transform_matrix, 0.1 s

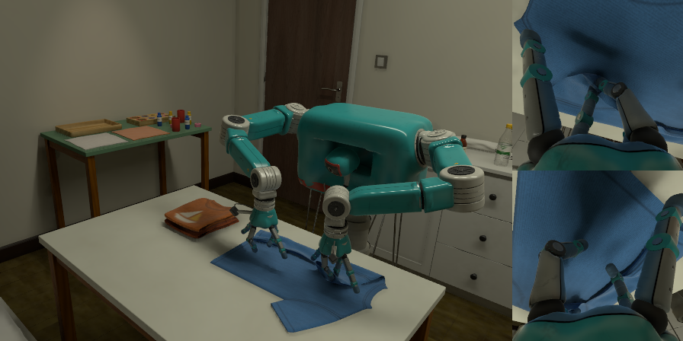R 496 -41 41, 1 0 -100, -99 16 -1, 39, tips 0 -26 124, 92 0 112, 0 26 123, -96 0 108. L 471 190 39, -8 2 -100, 95 -29 -8, 0, tips 0 7 126, 86 0 117, 0 -5 128, -85 0 118. Base. Camera 1326 646 655, -71 -62 -33, -66 75 3
right matrix: -0.163 -0.987 0.011 0.496 -0.987 0.163 -0.002 -0.041 0.001 -0.011 -1.000 0.041; gripper: 0.039; thumb: 0.000 -0.026 0.124; index: 0.092 0.000 0.112; middle: 0.000 0.026 0.123; ring: -0.096 0.000 0.108
left matrix: 0.292 0.953 -0.078 0.471 0.957 -0.291 0.016 0.190 -0.008 -0.079 -0.997 0.039; gripper: 0.000; thumb: 0.000 0.007 0.126; index: 0.086 0.000 0.117; middle: 0.000 -0.005 0.128; ring: -0.085 0.000 0.118
base: 0.000 0.000 0.000

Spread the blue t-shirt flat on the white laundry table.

right matrix: -0.128 -0.992 0.010 0.503 -0.992 0.128 -0.002 -0.048 0.001 -0.010 -1.000 0.049; index: 0.095 0.000 0.108
left matrix: 0.207 0.973 -0.099 0.479 0.978 -0.207 0.010 0.192 -0.011 -0.099 -0.995 0.039; thumb: 0.000 -0.013 0.114; index: 0.085 0.000 0.118; middle: 0.000 0.025 0.109
